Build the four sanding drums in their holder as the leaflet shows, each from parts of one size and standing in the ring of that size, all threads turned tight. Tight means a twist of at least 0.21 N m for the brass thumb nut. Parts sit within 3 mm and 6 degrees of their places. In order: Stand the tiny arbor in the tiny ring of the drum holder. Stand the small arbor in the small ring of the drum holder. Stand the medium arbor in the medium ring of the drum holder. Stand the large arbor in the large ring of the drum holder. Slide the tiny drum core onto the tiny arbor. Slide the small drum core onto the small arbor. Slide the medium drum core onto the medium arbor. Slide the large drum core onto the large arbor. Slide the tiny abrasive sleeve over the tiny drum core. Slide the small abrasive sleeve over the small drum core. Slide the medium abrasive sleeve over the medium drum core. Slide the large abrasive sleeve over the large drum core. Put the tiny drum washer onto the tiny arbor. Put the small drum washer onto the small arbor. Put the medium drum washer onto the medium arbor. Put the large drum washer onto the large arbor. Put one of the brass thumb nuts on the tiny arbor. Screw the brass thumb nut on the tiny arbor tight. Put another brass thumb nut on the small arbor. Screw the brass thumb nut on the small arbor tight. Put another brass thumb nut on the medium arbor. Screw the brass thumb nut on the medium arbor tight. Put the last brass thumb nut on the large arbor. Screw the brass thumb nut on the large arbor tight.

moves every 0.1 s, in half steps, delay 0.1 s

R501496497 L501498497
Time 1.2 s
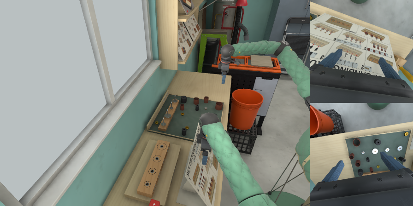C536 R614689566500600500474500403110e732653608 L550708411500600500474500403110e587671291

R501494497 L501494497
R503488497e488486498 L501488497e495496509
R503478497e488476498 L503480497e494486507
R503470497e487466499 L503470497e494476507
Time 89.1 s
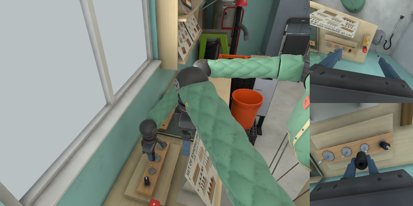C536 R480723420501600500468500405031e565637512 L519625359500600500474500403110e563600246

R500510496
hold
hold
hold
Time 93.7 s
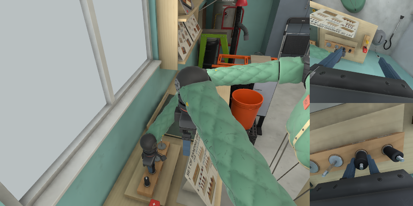C536 R479744418500600500468500405033e564649505 L519624360500600500474500403110e563600246

R503496501
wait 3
R503496501500500500514
hold
hold
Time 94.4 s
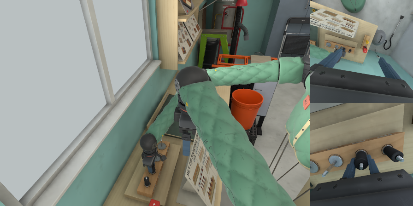C536 R479744418501600500468500405037e564649505 L519625360500600500474500403110e563600246

hold
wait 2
R505482502
R505464502
R503440501
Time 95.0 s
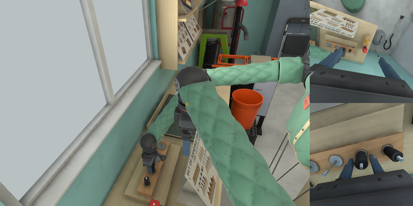C536 R479743418501600500468500405047e564648506 L519625360500600500474500403110e563600246

R504428505
R517438525
R530458548500500500515
R544478570
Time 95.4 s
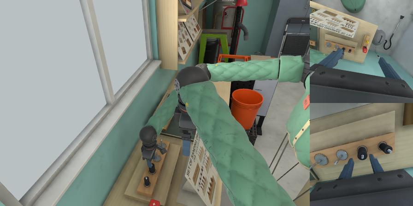C536 R480731419500600500468500405047e565641511 L519625360500600500474500403110e563600246

R551486587
R556492593
R558494593
R556496589
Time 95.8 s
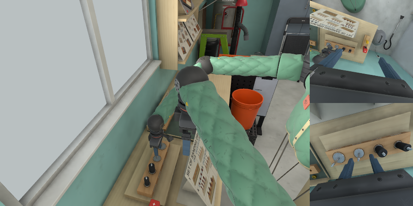C536 R491727438500600499468500405051e574638529 L519624360500600500474500403110e563600246

R558496593
R557498591
R556498593e554494564
R556498593e554492559
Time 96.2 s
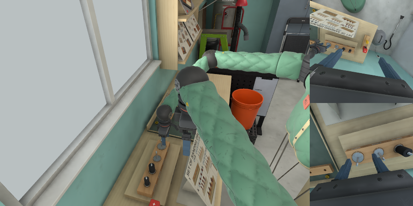C536 R503726457500600500468500405062e586636547 L519624360500600500474500403110e563600246

R556498593500498500500
R558498593
R559498590
R560500587
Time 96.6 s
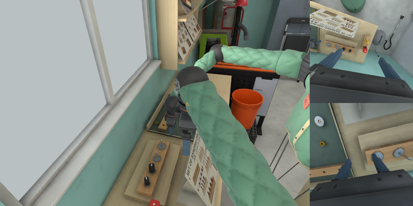C536 R513727475500600499469500405062e602634563 L519624360500600500474500403110e563600246

R563502584
R569506583e570494546
R574510581
R578512573
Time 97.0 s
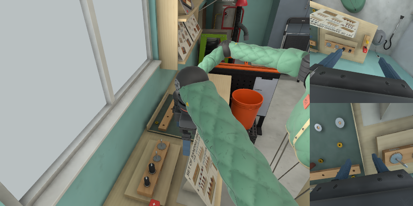C536 R526727494500600499469500405062e620632575 L519624360500600500474500403110e563601245

R582516569
R584520562
R588522558
R592524552e574500525
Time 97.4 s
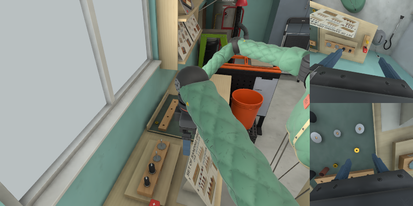C536 R543731510500600500469500405062e640632585 L519624360500600500474500403110e563601246

R593526549
R592528545
R593528543
R593528544
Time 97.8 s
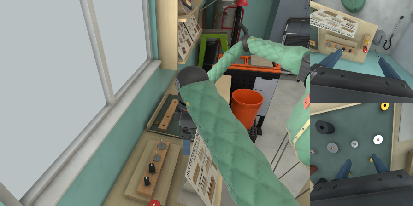C536 R566738523500600499469499405062e660632591 L519624360500600500474500403110e563601246

R593528544
R586526541
R579522537
R568518531
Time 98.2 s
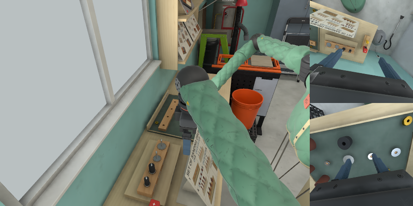C536 R585744532500600499469499405062e680632594 L519624360500600500474500403110e563601246

R553514523
R537510515
R526506510
R513502505
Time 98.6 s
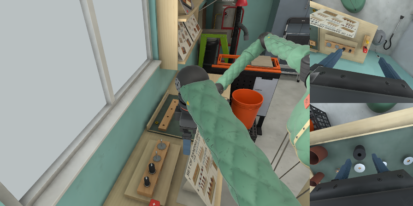C536 R597748538500600499469499405062e692631594 L519624360500600500474500403110e563601246

hold
hold
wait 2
R503496497
R502496495
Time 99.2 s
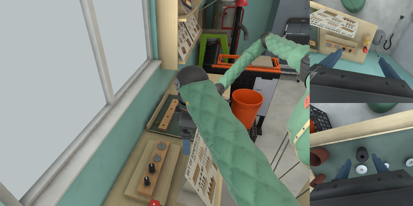C536 R599749539500600499469500405062e694631594 L519624360500600500474500403110e563601246

hold
hold
hold
R499510498
R499524498e470508500
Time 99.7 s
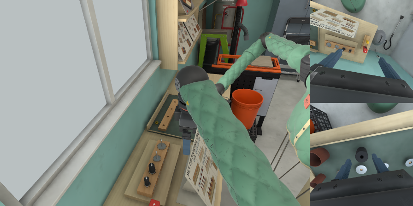C536 R599749539500600499469500405062e694631594 L519624360500600500474500403110e563601246

R501534497e462510499
R498536496503500501500
R500532496
R504520498
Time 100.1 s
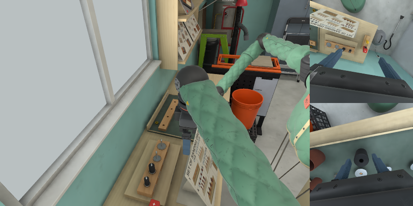C536 R598756538500600500469500405062e689632594 L519624360500600500474500403110e563601246

R504508498
hold
hold
R501496497500500500472
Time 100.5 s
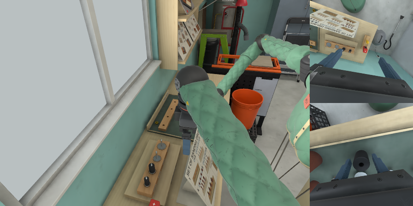C536 R599759539500600500469500405062e688634594 L519624360500600500474500403110e563601246

hold
hold
hold
hold
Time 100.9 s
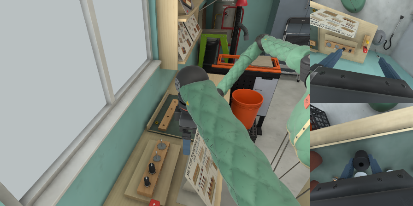C536 R599759538500600500469500405040e688634594 L519624360500600500474500403110e563601246

hold
R502498499500500500491
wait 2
R502490499501500502504
R498480496
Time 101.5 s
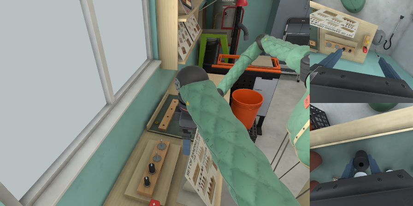C536 R599759538500600500469500405038e688633594 L519624360500600500474500403110e563601246

R486468489500500500500
R469458479
R447452464
R429450452
